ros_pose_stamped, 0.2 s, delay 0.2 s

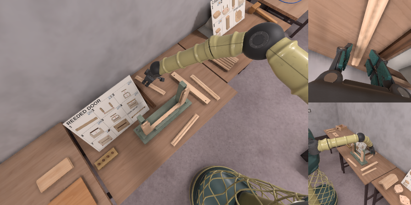R 963 -474 54, 38 -7 -92, 15 99 -2, 50. Base. Camera 654 -15 952, 20 -34 -92, -90 -44 -3
pose: {position: {x: 0.9628, y: -0.4735, z: 0.0535}, orientation: {x: 0.071, y: 0.978, z: -0.023, w: 0.194}}
gripper: {position: 0.0496}
base: {forward: 0.0000, left: 0.0000, turn_left: 0.000}

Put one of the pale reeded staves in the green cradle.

pose: {position: {x: 0.9645, y: -0.4755, z: 0.0492}, orientation: {x: 0.068, y: 0.979, z: -0.012, w: 0.192}}
